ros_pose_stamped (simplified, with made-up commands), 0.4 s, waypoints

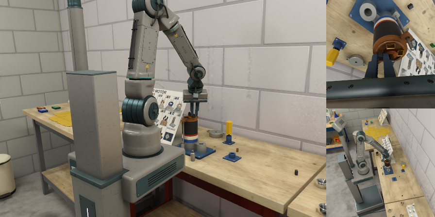R 424 -12 191, 27 21 -94, -61 79 0, 11. Base. Camera -626 -652 500, 76 61 -22, 62 -79 -3
pose: {position: {x: 0.4244, y: -0.0119, z: 0.1911}, orientation: {x: -0.315, y: 0.933, z: 0.057, w: 0.165}}
gripper: {position: 0.0108}
base: {forward: 0.0000, left: 0.0000, turn_left: 0.000}

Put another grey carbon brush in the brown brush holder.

pose: {position: {x: 0.4247, y: -0.0188, z: 0.2066}, orientation: {x: -0.316, y: 0.933, z: 0.054, w: 0.164}}
base: {forward: -0.0001, left: 0.0000, turn_left: 0.001}
